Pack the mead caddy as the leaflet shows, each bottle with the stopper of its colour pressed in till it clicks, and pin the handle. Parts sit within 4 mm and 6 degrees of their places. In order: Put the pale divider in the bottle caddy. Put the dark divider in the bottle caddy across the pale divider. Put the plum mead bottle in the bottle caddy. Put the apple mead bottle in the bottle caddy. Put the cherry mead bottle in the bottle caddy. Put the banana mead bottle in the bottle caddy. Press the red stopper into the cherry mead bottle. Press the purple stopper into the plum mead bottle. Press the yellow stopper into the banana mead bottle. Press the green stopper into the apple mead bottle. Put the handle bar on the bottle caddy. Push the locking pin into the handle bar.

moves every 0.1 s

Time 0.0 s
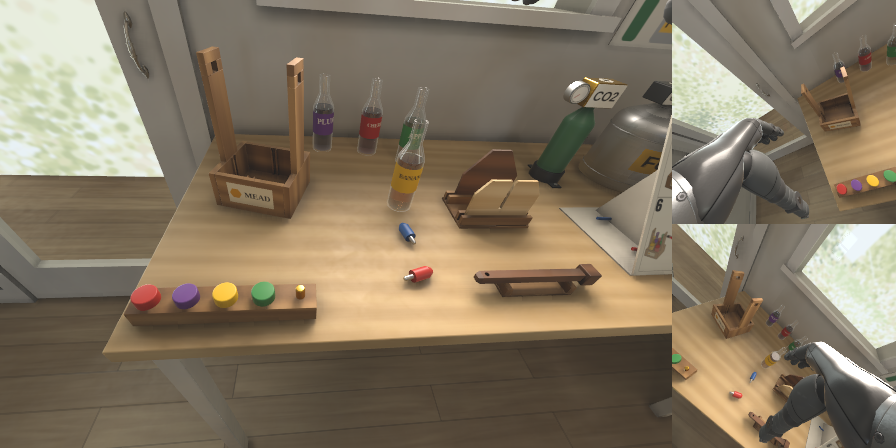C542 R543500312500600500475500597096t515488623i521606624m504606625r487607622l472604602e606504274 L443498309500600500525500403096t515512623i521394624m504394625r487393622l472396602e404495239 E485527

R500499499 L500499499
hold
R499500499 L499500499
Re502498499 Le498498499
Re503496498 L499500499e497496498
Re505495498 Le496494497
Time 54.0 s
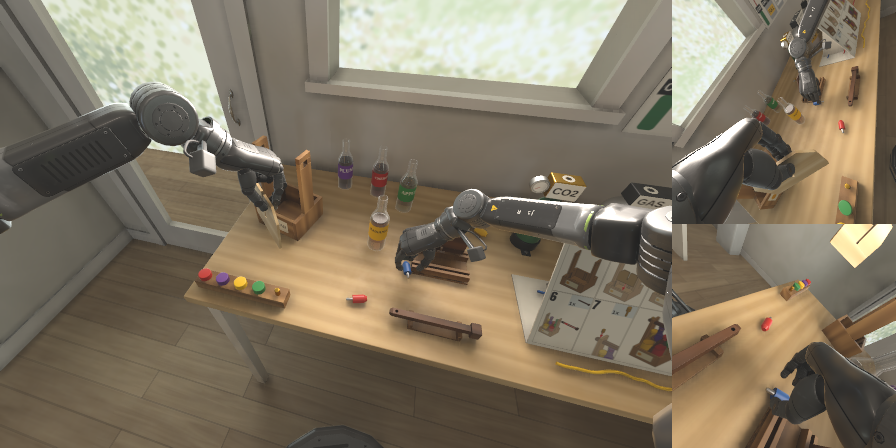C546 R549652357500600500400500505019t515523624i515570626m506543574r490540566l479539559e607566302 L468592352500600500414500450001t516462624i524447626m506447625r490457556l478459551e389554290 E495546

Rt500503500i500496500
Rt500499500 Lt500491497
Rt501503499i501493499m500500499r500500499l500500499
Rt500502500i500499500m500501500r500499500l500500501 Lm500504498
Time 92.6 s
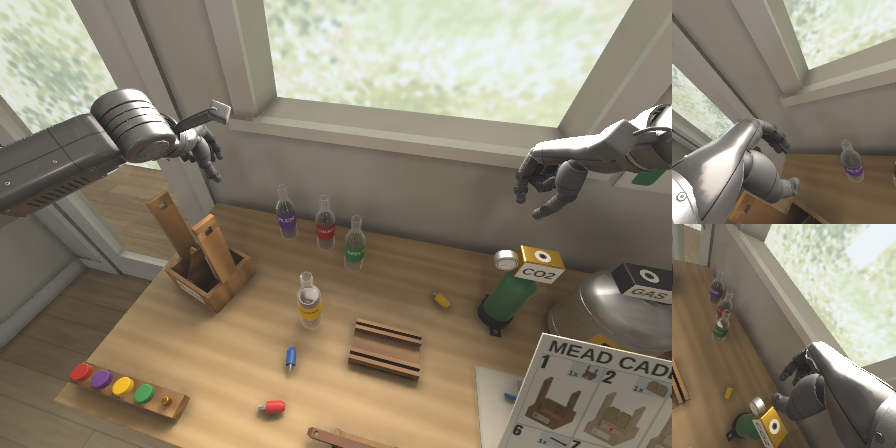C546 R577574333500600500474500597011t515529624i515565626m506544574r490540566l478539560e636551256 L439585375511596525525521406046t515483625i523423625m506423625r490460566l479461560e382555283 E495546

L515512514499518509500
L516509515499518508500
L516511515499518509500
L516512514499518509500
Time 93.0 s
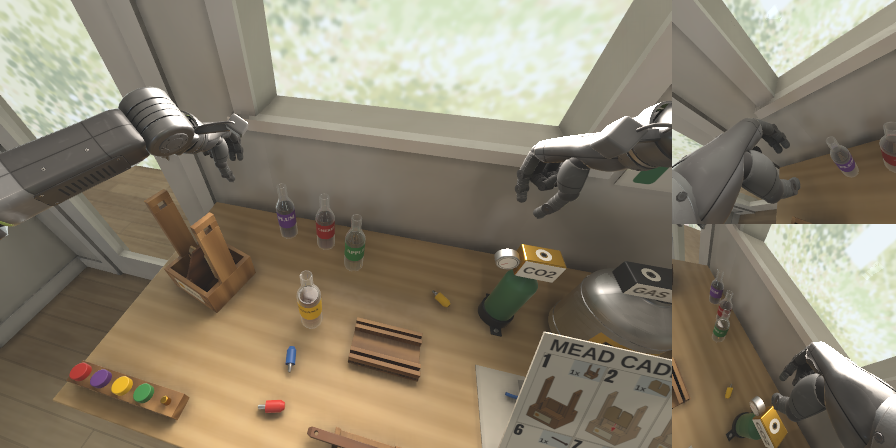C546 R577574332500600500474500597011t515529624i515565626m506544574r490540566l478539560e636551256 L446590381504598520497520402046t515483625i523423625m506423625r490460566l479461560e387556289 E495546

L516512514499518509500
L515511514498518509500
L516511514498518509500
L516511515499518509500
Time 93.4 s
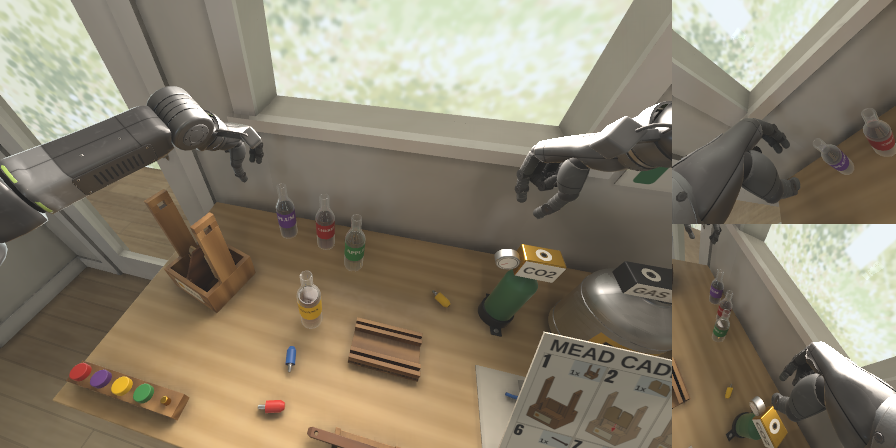C546 R577574332500600500474500597011t515529624i515565626m506544574r490540566l478539560e636551256 L451594386498598517473516405046t515483625i523423625m506423625r490460566l479461560e394556295 E495546

L516511514499518508500
L515511514499519509500
L515511514499519509500
L516512514499518509500
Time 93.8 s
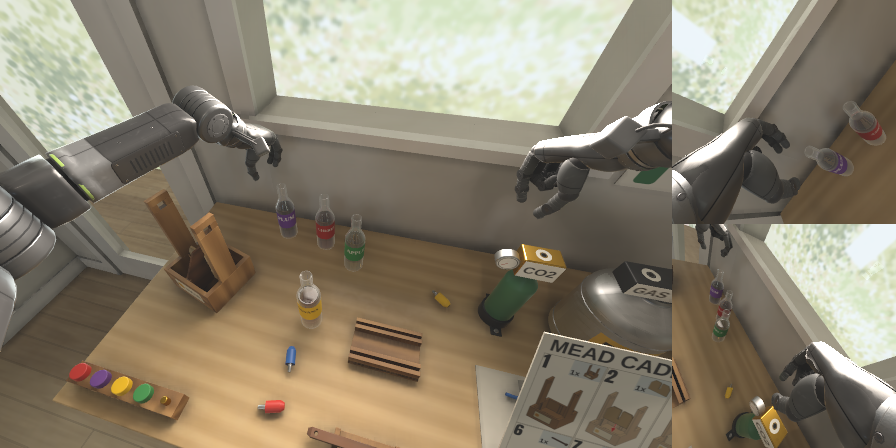C546 R577574332500600500474500597011t515529624i515565626m506544574r490540566l478539560e636551256 L459600393489598517445508417046t515483625i523423625m506423625r490460566l479461560e403557301 E495546

L516513513499517508500
L514516512499517508500
L510519509500514507500
L505520505500507504500e515506505
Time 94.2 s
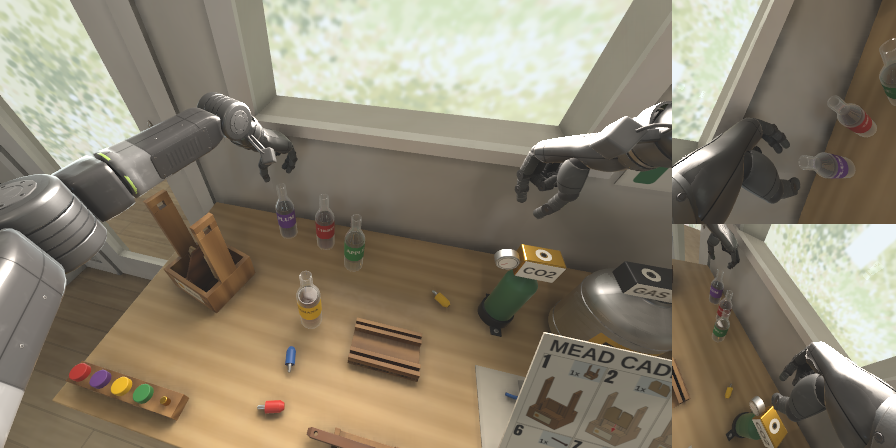C546 R577574332500600500474500597011t515529624i515565626m506544574r490540566l478539560e635551256 L464608398482597518428500430046t515483625i523423625m506423625r490460566l479461560e414560306 E495546

L501515501500502501500
L499507499
hold
hold
hold
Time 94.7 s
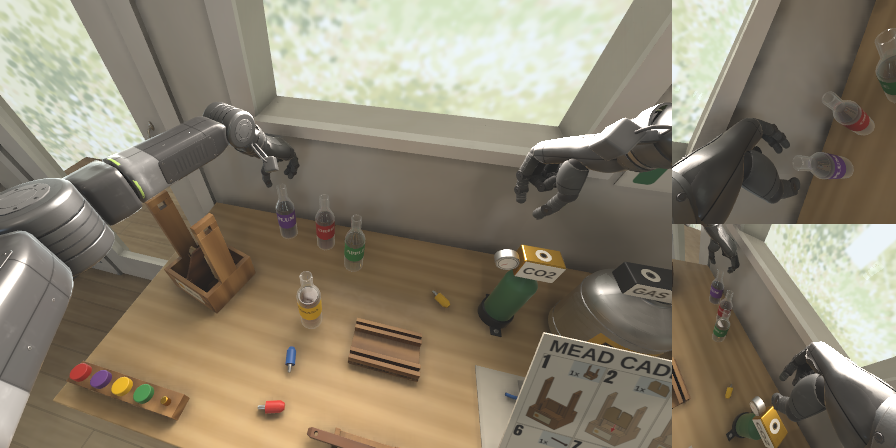C546 R576574332500600500474500597011t515529624i515565626m506544574r490540566l478539560e636551256 L464611398482597518428500431046t515483625i523423625m506423625r490460566l479461560e416561306 E495546

hold
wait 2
L499510499
L500522499501501500500t500498500i500502500m500502500
L500526499t500494499m500503499l500500499
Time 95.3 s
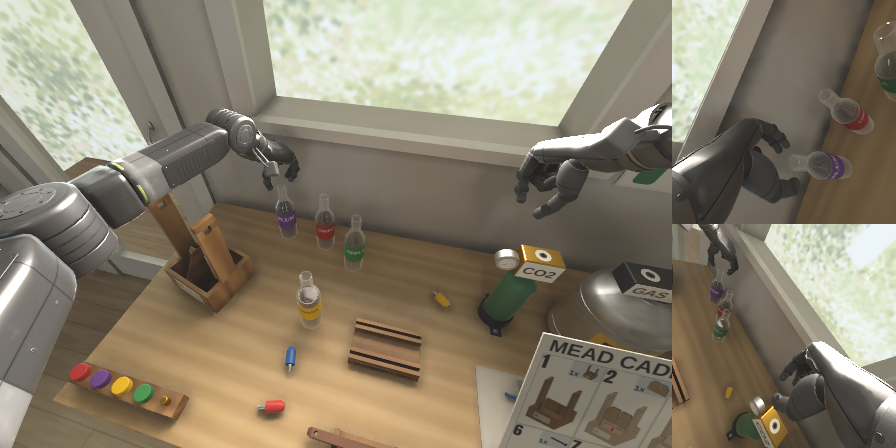C546 R577574332500600500474500597011t515529624i515565626m506544574r490540566l478539560e635551256 L464616398482597519428500431045t515483625i523423625m506423625r490460566l479461560e416564306 E495546

L500519499t500498500m500502500
L499511499t500494499i500502500m500503499
Lt500501500i500501500m500500501
Lt500502500
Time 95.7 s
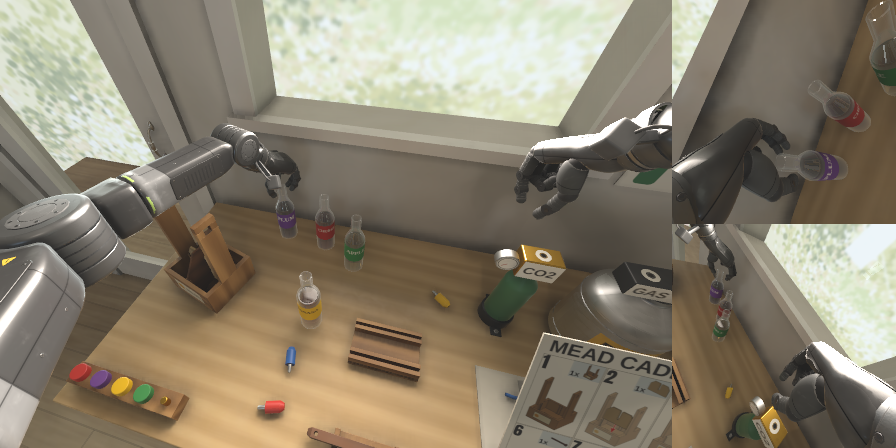C546 R577574332500600500474500597011t515529624i515565626m506544574r490540566l478539560e635551256 L464621399482597519427500431038t515479624i523426625m506426625r490460566l479461559e417567306 E495546

Lt500499500i500502500m500502500
Lt500492500i500508500m500508499
Lt500489500i500511500m500513499
Lt500490500i500511500m500511500
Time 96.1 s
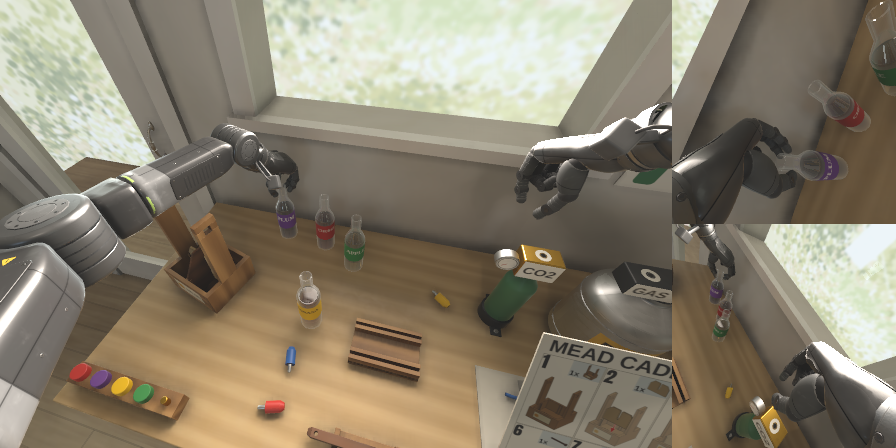C546 R577574332500600500474500597011t515529624i515565626m506544574r490540566l478539560e635551256 L464621399482597519427500431025t515473624i524433625m506433625r490460566l479461559e417567306 E495546

Lt500497499i500501499m500501499
Lt501491497i499502498m500500498r500500497l500499498
Lt502483494i499506497m500504497l501500497
Lt502484495i499508498m500506498r500500497l501499497
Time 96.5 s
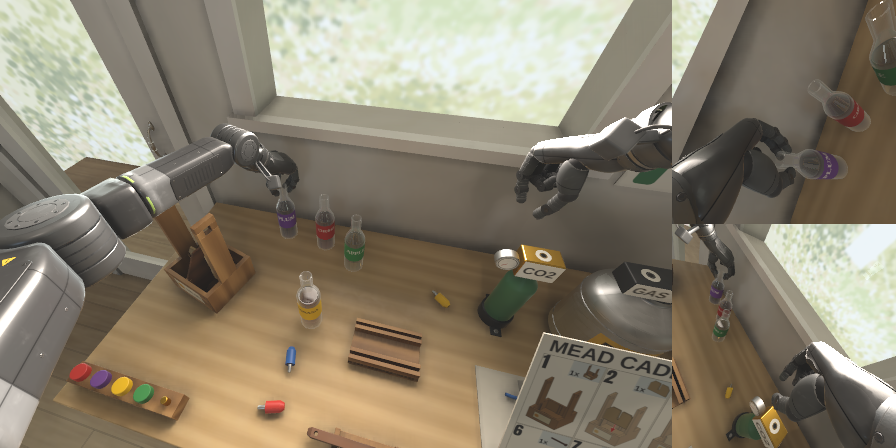C546 R577574332500600500474500597011t515529624i515565626m506544574r490540566l478539560e636551256 L464621398482597519427500431018t515468623i524434625m506437623r490460563l479461557e417567306 E495546

Lt502484495i499511498m500508498r500500497l501499498
Li498511497r500500497l500500498
Lt501487496i499510497m500506498r500500497l500500498
Lt501490497i499508498m500503499r500500497l500500498
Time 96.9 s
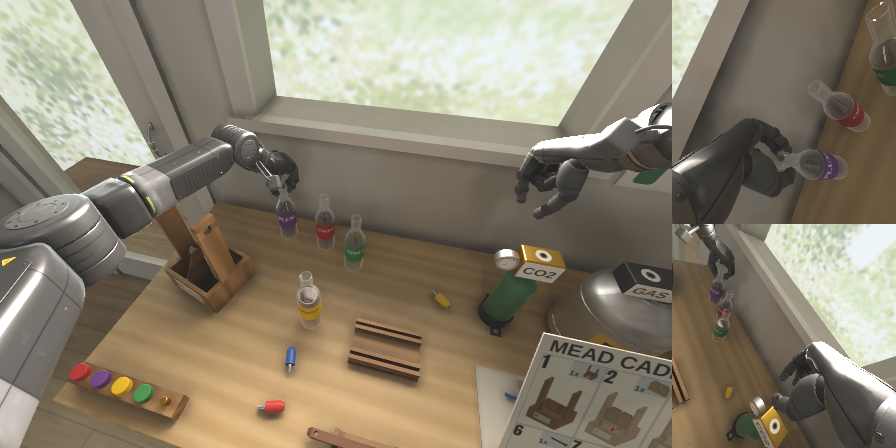C546 R577574332500600500474500597011t515529624i515565626m506544574r490540566l478539560e636551256 L464621398482597519427500431017t515469623i524435625m507438624r490460560l479460554e417567306 E495546

Lt501489497i499507498l500499498
Lr500499498l500499498
Ll500499498
hold
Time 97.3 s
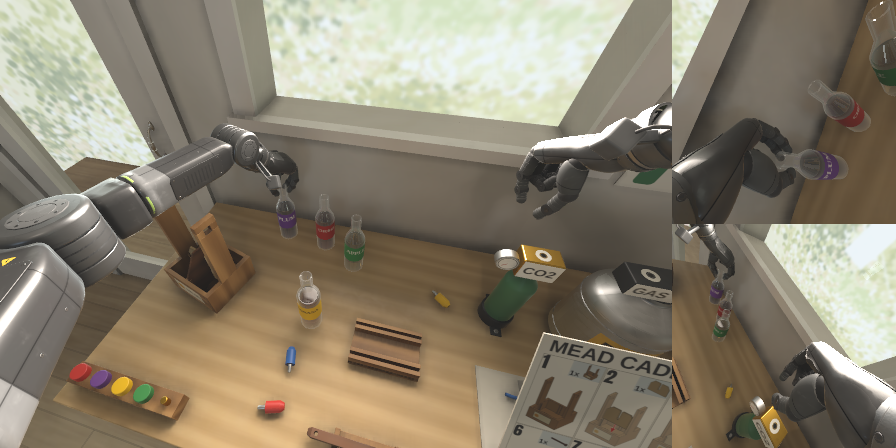C546 R577574332500600500474500597011t515529624i515565626m506544574r490540566l478539560e636551256 L464621399482597519427500431018t515469623i524435625m507438624r490459558l478459552e417567306 E495546

L499498498r499499499l500499499
hold
hold
Lr500499499
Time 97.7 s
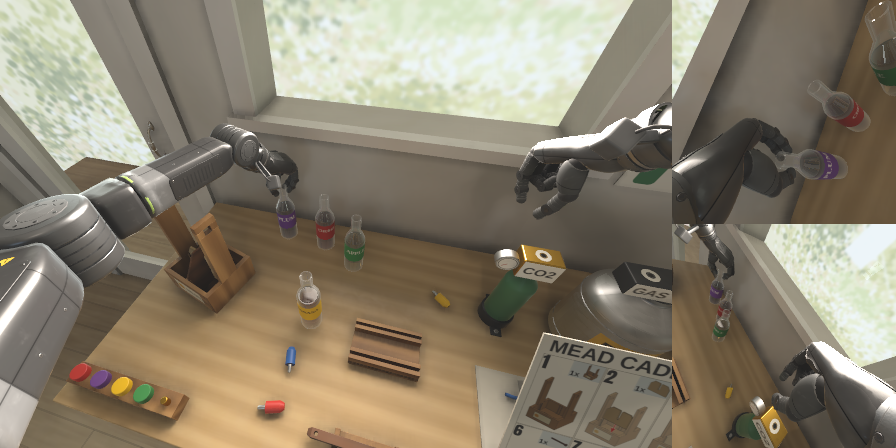C546 R577574332500600500474500597011t515529624i515565626m506544574r490540566l478539560e636551256 L464621398482597519427500431018t515469623i524435625m507438624r490459557l478458551e417567306 E495546

hold
hold
L499482498
L496467495
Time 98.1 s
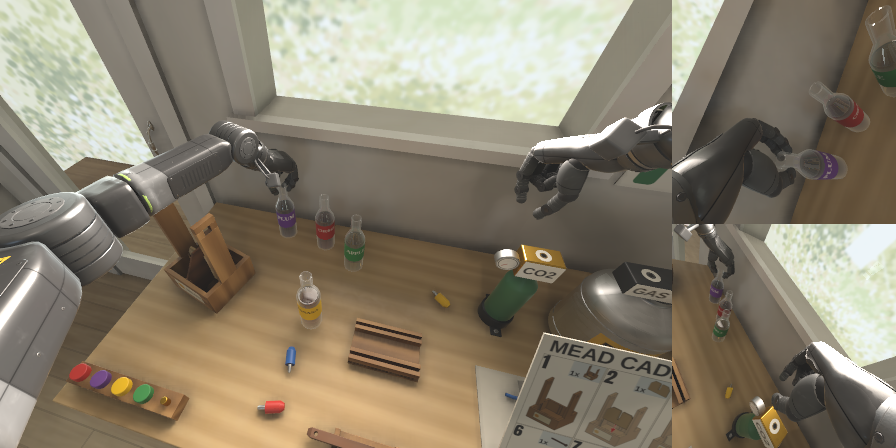C546 R577574332500600500474500597011t515529624i515565626m506544574r490540566l478539560e636551256 L464618398482597519427500431018t515469623i524435625m507438624r490458556l478458551e417566305 E495546

L486456486500501500500t501488497i499508498m499505498r500499499e476477493
L476457474500503500500t502486496i499509498e463479486
L468457468500504500500t502483495i498510497m499506497e456481478
L466460466500504500500t502483494i498511497m500506497e459482477
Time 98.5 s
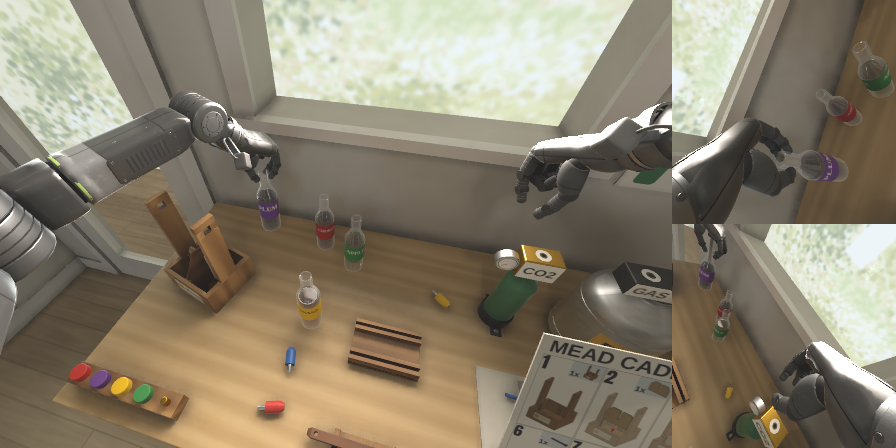C546 R576574332500600500474500597011t515529624i515565626m506544574r490540566l478539560e636551256 L454601388483596520425500434017t516468624i524435625m505438624r490457556l478458551e403558300 E495546

L466460465499505500500t501482494i498513496m500508497
L467462465499505500500
L465464464499505499500
L463469462499505499500
